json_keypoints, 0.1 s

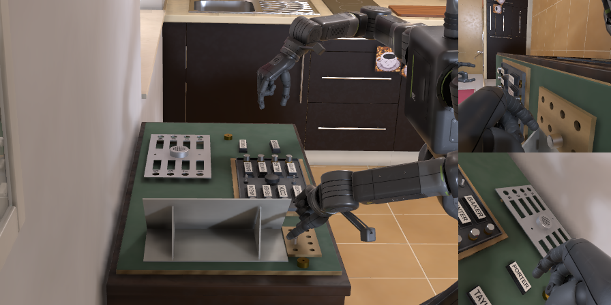R 406 -296 145, 1 0 -100, 90 43 1, 35, tips 15 12 125, 15 81 126, 6 44 74, -10 40 66, -21 39 59. L 399 303 53, 59 -30 -75, 46 89 0, 24, tips 15 -19 124, 15 -73 126, 7 -43 74, -10 -40 66, -22 -39 59. Base. Camera 607 1761 804, -4 -93 -37, -100 3 3
{"right": {"points": [405.8, -296.6, 264.6, 381.8, -308.1, 144.5, 431.2, -284.6, 144.8], "thumb": [14.8, 12.5, 124.6], "index": [15.3, 80.9, 125.7], "middle": [6.0, 43.5, 74.3], "ring": [-9.7, 40.4, 65.8], "little": [-21.4, 38.9, 59.5]}, "left": {"points": [329.1, 339.8, 143.3, 409.7, 322.9, 53.2, 389.3, 283.8, 53.0], "thumb": [15.2, -19.1, 124.0], "index": [14.9, -73.3, 125.8], "middle": [6.6, -43.3, 74.3], "ring": [-9.9, -40.4, 65.6], "little": [-21.8, -39.1, 59.2]}, "base": [0.0, 0.0, 0.000]}

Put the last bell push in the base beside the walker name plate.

{"right": {"points": [405.8, -296.5, 264.5, 381.8, -308.0, 144.4, 431.2, -284.5, 144.7], "thumb": [14.9, 11.7, 124.7], "index": [15.3, 81.1, 125.7], "middle": [5.7, 43.7, 73.9], "ring": [-9.8, 40.3, 65.6], "little": [-21.3, 38.9, 59.2]}, "left": {"points": [328.9, 340.4, 136.2, 407.7, 321.2, 45.4, 388.7, 285.6, 45.5], "thumb": [15.2, -23.2, 125.0], "index": [14.9, -67.3, 125.8], "middle": [6.6, -43.3, 74.4], "ring": [-9.9, -40.0, 65.2], "little": [-21.6, -39.1, 59.2]}, "base": [0.1, 0.0, 0.000]}
